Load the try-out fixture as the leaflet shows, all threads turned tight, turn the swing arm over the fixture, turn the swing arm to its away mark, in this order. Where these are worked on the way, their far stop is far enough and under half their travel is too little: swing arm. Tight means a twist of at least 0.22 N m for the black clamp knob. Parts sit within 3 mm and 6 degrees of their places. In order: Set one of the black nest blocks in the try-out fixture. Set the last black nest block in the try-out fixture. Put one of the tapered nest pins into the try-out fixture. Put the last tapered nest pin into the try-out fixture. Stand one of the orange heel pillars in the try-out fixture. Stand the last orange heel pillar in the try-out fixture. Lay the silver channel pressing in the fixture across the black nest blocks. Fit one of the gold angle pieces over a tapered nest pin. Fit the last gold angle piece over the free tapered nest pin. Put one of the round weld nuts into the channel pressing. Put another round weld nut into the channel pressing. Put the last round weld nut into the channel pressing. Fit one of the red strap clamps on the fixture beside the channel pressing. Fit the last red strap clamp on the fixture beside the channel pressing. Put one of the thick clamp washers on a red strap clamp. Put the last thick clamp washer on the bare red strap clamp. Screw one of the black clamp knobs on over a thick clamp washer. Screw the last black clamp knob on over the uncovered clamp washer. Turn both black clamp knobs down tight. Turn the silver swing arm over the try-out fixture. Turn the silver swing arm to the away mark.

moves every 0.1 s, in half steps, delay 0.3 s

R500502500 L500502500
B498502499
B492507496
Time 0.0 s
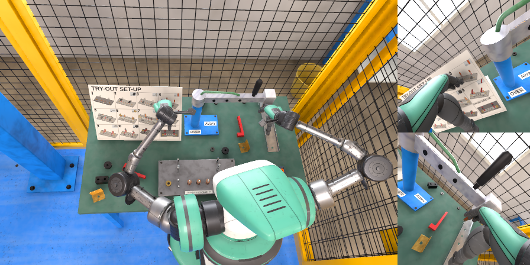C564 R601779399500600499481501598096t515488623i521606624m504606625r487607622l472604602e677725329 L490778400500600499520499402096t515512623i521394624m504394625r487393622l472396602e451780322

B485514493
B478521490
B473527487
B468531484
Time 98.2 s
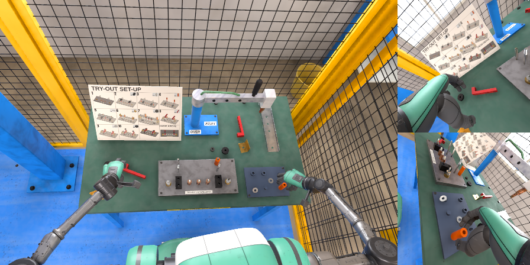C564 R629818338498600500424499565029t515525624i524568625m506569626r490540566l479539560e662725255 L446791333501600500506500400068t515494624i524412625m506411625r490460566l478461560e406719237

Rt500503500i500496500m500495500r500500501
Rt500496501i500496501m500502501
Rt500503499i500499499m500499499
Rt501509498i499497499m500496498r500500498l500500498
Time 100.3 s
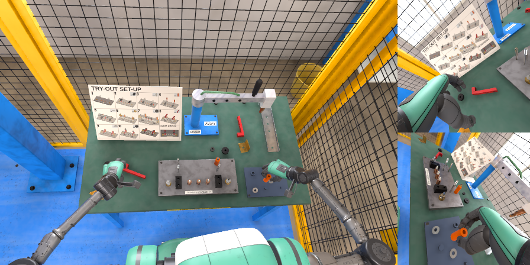C564 R603802343497600499423498564015t515532624i524561625m507562625r490541557l479541552e660736256 L446791333501600500506500400068t515494624i524412625m506411625r490460566l478461560e406719237

R373472526r500501499
R375474524t501510497i499495498m500494497
R375478524t501512497i499494498m500493497
R373482523t501513496
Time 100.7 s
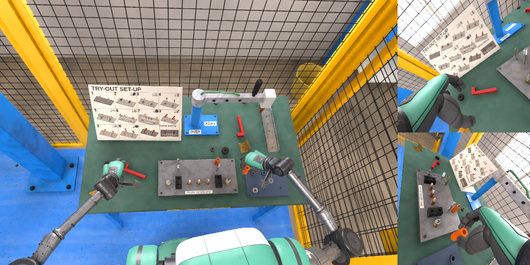C564 R576793349498600499423499564015t515532624i524561625m506562625r490542556l478542551e649756269 L446791333501600500506500400068t515494624i524412625m506411625r490460566l478461560e406719237

R371488522502500501500i499494498m500493497
R371494522
R371500522
R374508521503500500500
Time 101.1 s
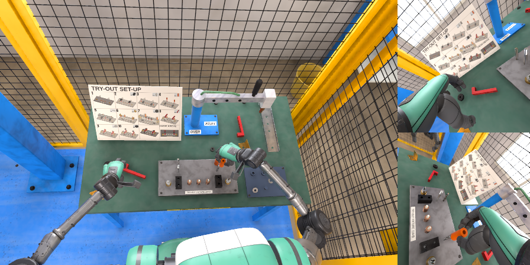C564 R548788354498600499423499564014t515532624i524560625m506561625r490543556l478542551e630765286 L446791333501600500506500400068t515494624i524412625m506411625r490460566l478461560e406719237

R380518521
R391528520500502500500
R425536513500502500500
R461540507
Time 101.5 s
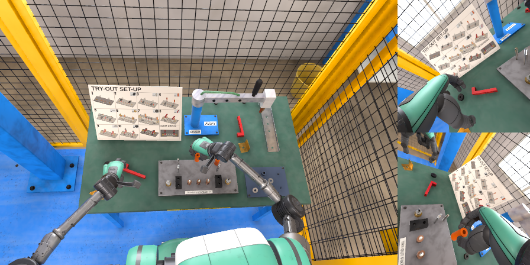C564 R520787358499600500423499564014t515532624i524560625m506561625r490543556l478542551e607766299 L446791333501600500506500400068t515494624i524412625m506411625r490460566l478461560e406719237

R487530503
R499516502
hold
hold
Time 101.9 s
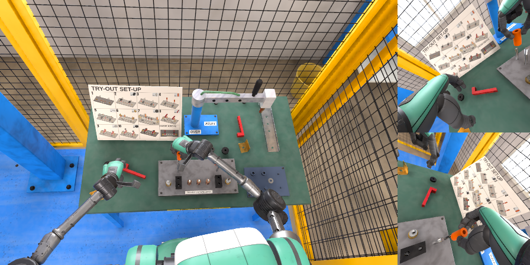C564 R502793361500600500423500564014t515532624i524560625m506561625r490543556l478542551e592766302 L446791333501600500506500400068t515494624i524412625m506411625r490460566l478461560e406719237

hold
R501508498502500501500
R501512498
R501512498502500501500
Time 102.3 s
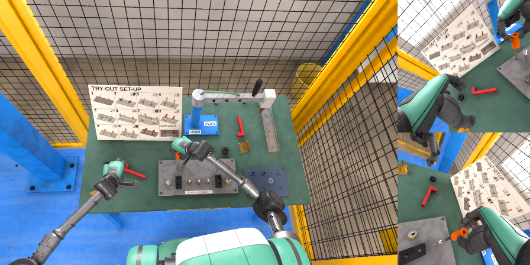C564 R502794361499600500423499564014t515532624i524560625m506561625r490543556l478542551e591766301 L446791333501600500506500400068t515494624i524412625m506411625r490460566l478461560e406719237

R501512498
R500512500
R502512501
R500508500
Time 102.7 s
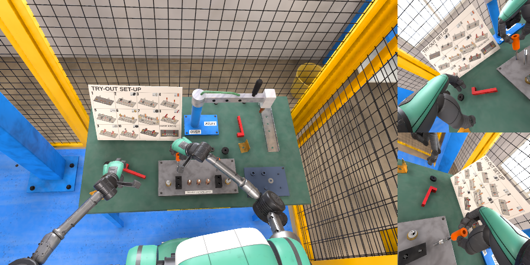C564 R502796361499600501423498564014t515532624i524560625m506561625r490543556l478542551e592767301 L446791333501600500506500400068t515494624i524412625m506411625r490460566l478461560e406719237

R500506500
hold
hold
hold
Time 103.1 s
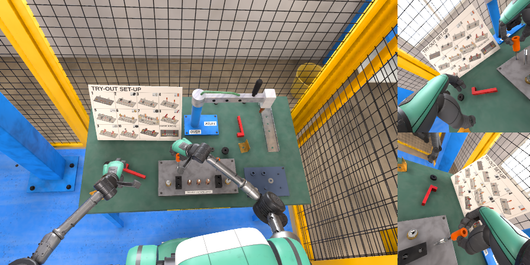C564 R502798361498600501423498564014t515532624i524560625m506561625r490543556l478542551e592768300 L446791333501600500506500400068t515494624i524412625m506411625r490460566l478461560e406719237

R501518498
R501536498
R501544498
R500542500
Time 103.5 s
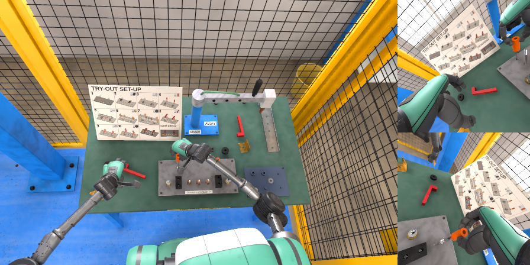C564 R502799361498600501423498564014t515532624i524560625m506561625r490543556l478542551e592769300 L446791333501600500506500400068t515494624i524412625m506411625r490460566l478461560e406719237

R500544500
R501542498
R501534498
R501528498t501510498i499495499m500494498
